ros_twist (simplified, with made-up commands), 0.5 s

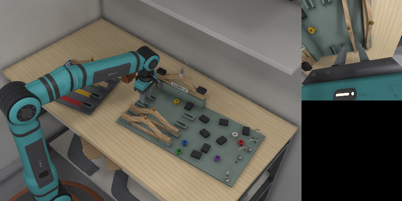R 538 -206 143, 1 1 -100, -99 12 -1, 34. Camera -612 -798 1376, 65 32 -69, 46 -89 3

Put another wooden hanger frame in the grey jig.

twist: {linear: {x: -0.011, y: -0.056, z: -0.001}, angular: {x: 0.00, y: 0.00, z: -0.02}}
gripper: {position: 0.034}
